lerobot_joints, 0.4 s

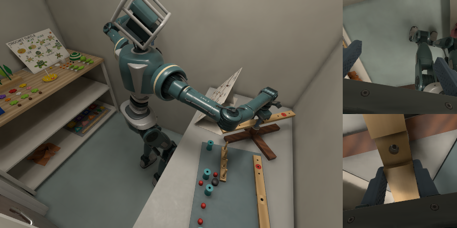R joints 56 78 -57 82 -96 88 24, 424 -536 130, 0 1 -100, -38 -93 -1, 39. L joints 150 85 -114 125 -65 115 -136, 284 362 351, 1 1 -100, -1 -100 -1, 110. Torso joints 432. Base. Camera -358 -762 865, 43 56 -71, 79 -61 0
{"right_j1.pos": 55.7, "right_j2.pos": 77.9, "right_j3.pos": -57.2, "right_j4.pos": 81.8, "right_j5.pos": -96.0, "right_j6.pos": 88.1, "right_j7.pos": 24.2, "right_grip.pos": 36, "left_j1.pos": 149.8, "left_j2.pos": 85.0, "left_j3.pos": -114.5, "left_j4.pos": 124.9, "left_j5.pos": -64.9, "left_j6.pos": 115.3, "left_j7.pos": -136.0, "left_grip.pos": 100, "t1.pos": 432.3, "forward.pos": 0.0, "left.pos": 0.0, "turn_left.pos": 0.0}

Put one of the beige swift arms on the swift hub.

{"right_j1.pos": 54.9, "right_j2.pos": 77.6, "right_j3.pos": -57.5, "right_j4.pos": 81.5, "right_j5.pos": -96.3, "right_j6.pos": 86.9, "right_j7.pos": 24.2, "right_grip.pos": 27, "left_j1.pos": 149.8, "left_j2.pos": 85.0, "left_j3.pos": -114.5, "left_j4.pos": 124.9, "left_j5.pos": -64.9, "left_j6.pos": 115.3, "left_j7.pos": -136.1, "left_grip.pos": 100, "t1.pos": 432.4, "forward.pos": 0.0, "left.pos": 0.1, "turn_left.pos": 0.0}
